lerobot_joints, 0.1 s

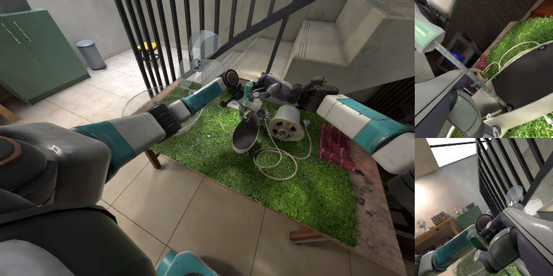R joints 87 9 -86 47 -12 59 152, 619 159 274, -67 70 -25, 66 71 22, 18, tips 16 30 122, 22 63 123, 5 62 123, -12 59 119, -27 59 108. L joints 62 24 -33 61 82 -71 -75, 697 130 93, 20 -15 -97, -14 97 -18, 71, tips 15 -6 122, 21 -96 121, 4 -88 123, -12 -87 120, -28 -88 105. Torso joints 185. Camera 175 42 544, 53 35 -77, 55 -84 0
{"right_j1.pos": 87.3, "right_j2.pos": 9.3, "right_j3.pos": -85.5, "right_j4.pos": 47.3, "right_j5.pos": -12.0, "right_j6.pos": 59.1, "right_j7.pos": 151.6, "right_grip.pos": 19, "right_thumb_x.pos": 16.0, "right_thumb_y.pos": 29.9, "right_thumb_z.pos": 121.6, "right_index_x.pos": 22.1, "right_index_y.pos": 62.9, "right_index_z.pos": 122.9, "right_middle_x.pos": 5.0, "right_middle_y.pos": 62.1, "right_middle_z.pos": 123.0, "right_ring_x.pos": -12.4, "right_ring_y.pos": 59.4, "right_ring_z.pos": 118.5, "right_little_x.pos": -27.4, "right_little_y.pos": 58.6, "right_little_z.pos": 107.6, "left_j1.pos": 62.1, "left_j2.pos": 24.4, "left_j3.pos": -33.5, "left_j4.pos": 61.2, "left_j5.pos": 81.9, "left_j6.pos": -71.2, "left_j7.pos": -75.2, "left_grip.pos": 77, "left_thumb_x.pos": 15.4, "left_thumb_y.pos": -5.7, "left_thumb_z.pos": 122.1, "left_index_x.pos": 21.4, "left_index_y.pos": -95.6, "left_index_z.pos": 121.2, "left_middle_x.pos": 3.8, "left_middle_y.pos": -88.3, "left_middle_z.pos": 123.2, "left_ring_x.pos": -12.2, "left_ring_y.pos": -87.4, "left_ring_z.pos": 119.6, "left_little_x.pos": -27.6, "left_little_y.pos": -88.0, "left_little_z.pos": 104.6, "t1.pos": 185.0}

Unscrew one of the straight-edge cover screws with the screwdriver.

{"right_j1.pos": 86.3, "right_j2.pos": 13.3, "right_j3.pos": -84.8, "right_j4.pos": 55.7, "right_j5.pos": -11.8, "right_j6.pos": 50.6, "right_j7.pos": 151.8, "right_grip.pos": 3, "right_thumb_x.pos": 17.4, "right_thumb_y.pos": 57.0, "right_thumb_z.pos": 109.7, "right_index_x.pos": 20.6, "right_index_y.pos": 45.4, "right_index_z.pos": 117.8, "right_middle_x.pos": 4.4, "right_middle_y.pos": 55.0, "right_middle_z.pos": 119.9, "right_ring_x.pos": -12.1, "right_ring_y.pos": 56.4, "right_ring_z.pos": 117.5, "right_little_x.pos": -27.4, "right_little_y.pos": 58.6, "right_little_z.pos": 107.6, "left_j1.pos": 62.1, "left_j2.pos": 24.4, "left_j3.pos": -33.5, "left_j4.pos": 61.2, "left_j5.pos": 81.8, "left_j6.pos": -71.1, "left_j7.pos": -75.1, "left_grip.pos": 60, "left_thumb_x.pos": 16.8, "left_thumb_y.pos": -20.3, "left_thumb_z.pos": 121.1, "left_index_x.pos": 21.4, "left_index_y.pos": -90.8, "left_index_z.pos": 122.2, "left_middle_x.pos": 3.8, "left_middle_y.pos": -81.1, "left_middle_z.pos": 122.6, "left_ring_x.pos": -12.3, "left_ring_y.pos": -87.4, "left_ring_z.pos": 119.6, "left_little_x.pos": -27.6, "left_little_y.pos": -88.1, "left_little_z.pos": 104.9, "t1.pos": 185.1}
